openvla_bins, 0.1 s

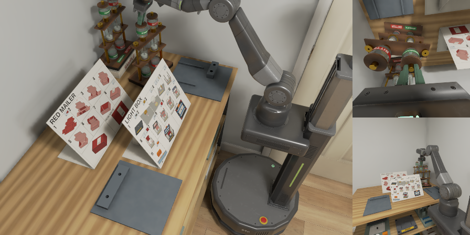R -170 -464 1450, -22 56 80, -37 71 -60, 14. Base. Camera 1165, 0 -65 -76

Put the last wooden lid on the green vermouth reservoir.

128 128 128 128 128 128 56 128 128 128
